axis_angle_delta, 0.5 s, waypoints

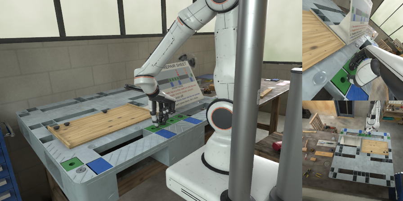R 455 -56 1003, 2 -2 -100, 27 -96 3, 31, tips 21 39 176, 33 92 177, 9 92 177, -14 57 93, -30 55 84. Base. Camera -249 589 1396, 73 -62 -28, -66 -75 -6

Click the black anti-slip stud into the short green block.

position: 1.2 1.5 3.7; rotation: 0.52 0.36 0.78 2.9; gripper: 5.0; thumb: 0.0 -0.5 0.0; index: 0.1 1.2 0.2; middle: 0.1 1.3 0.3; ring: 0.0 0.0 0.0; little: 0.0 0.0 0.0
base: 0.0 0.0 0.0
